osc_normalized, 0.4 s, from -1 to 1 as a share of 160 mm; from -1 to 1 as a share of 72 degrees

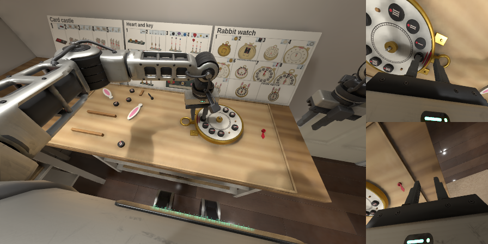R 438 -380 90, 0 0 -100, -20 -98 0, 35. L 435 6 55, 1 -1 -100, -27 96 -1, 35. Base. Head 10 53. Camera 112 13 439, 59 10 -80, 17 -98 0

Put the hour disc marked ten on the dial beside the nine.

[0.000, 0.000, 0.000, 0.000, 0.000, 0.000, 0.37, 0.082, 0.365, 0.139, -0.002, -0.003, 0.175, 0.37, 0.000, 0.000, 0.000, 0.000, 0.000]
